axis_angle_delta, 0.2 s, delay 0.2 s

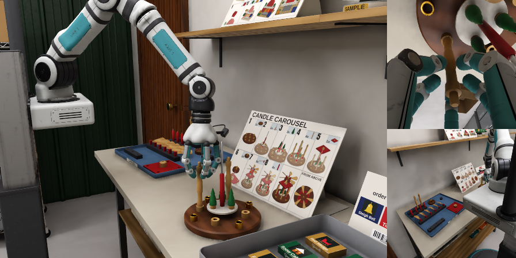R 409 -447 145, -10 -12 -99, -63 -76 16, 30, tips 0 -23 147, 22 -7 147, 14 18 147, -14 19 147, -22 -7 147. Base. Camera -14 -1367 506, 39 89 -22, 91 -41 -2

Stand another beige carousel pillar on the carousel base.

position: 0.4 2.1 6.7; rotation: -0.25 -0.68 0.69 1.5; gripper: 3.1; thumb: 0.0 -0.1 0.0; index: 0.0 0.0 -0.1; middle: 0.0 0.0 0.0; ring: -0.1 0.1 0.0; little: 0.0 0.0 0.0
base: 0.0 0.0 0.0
